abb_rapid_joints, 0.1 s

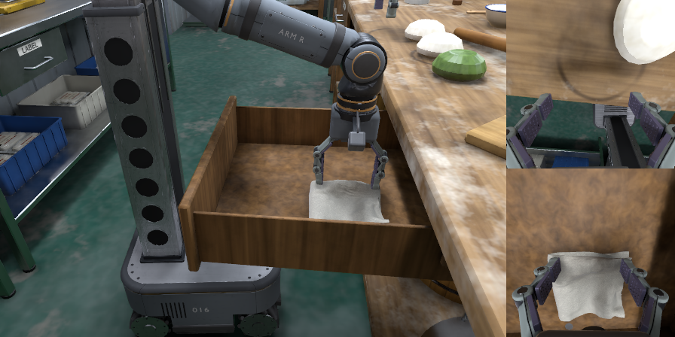R joints -12 15 80 15 -68 -81, 336 -316 667, 1 0 -100, 98 -21 1, 88. L joints 22 0 78 0 -99 0, 532 216 854, 0 0 -100, 0 -100 0, 106. Torso joints 805. Camera 164 -908 1079, 0 84 -54, 100 -1 -3
T_ROB_R: MoveAbsJ [-11.6,14.9,80.1,15.5,-68.2,-80.6], vmax, fine, tool0;
T_ROB_R: g_MoveTo 87.6;
T_ROB_L: MoveAbsJ [21.6,0.0,77.6,-0.1,-99.2,0.0], vmax, fine, tool0;
T_ROB_L: g_MoveTo 106.0;
Set_torso [804.7];

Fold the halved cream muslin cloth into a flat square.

T_ROB_R: MoveAbsJ [-13.2,21.6,83.2,22.2,-69.9,-82.0], vmax, fine, tool0;
T_ROB_R: g_MoveTo 83.6;
T_ROB_L: MoveAbsJ [21.6,-0.1,77.6,-0.2,-99.2,0.0], vmax, fine, tool0;
